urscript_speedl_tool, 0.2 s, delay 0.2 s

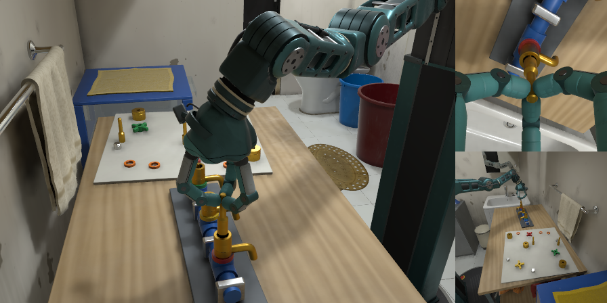R -6 350 503, 2 100 1, 98 -2 20, 5, tips 0 -10 135, 10 6 135, -10 6 135. Base. Camera 504, 0 46 89, 100 0 0

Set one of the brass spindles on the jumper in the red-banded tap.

speedl(in_tool([0.000, 0.000, 0.003, 0.00, 0.00, 0.00]), a=5)
rq_move(255)
set_thumb([0.000, 0.000, 0.000])
set_index([0.000, 0.000, 0.000])
set_middle([0.000, 0.000, 0.000])
set_base([0.000, 0.000, 0.00])
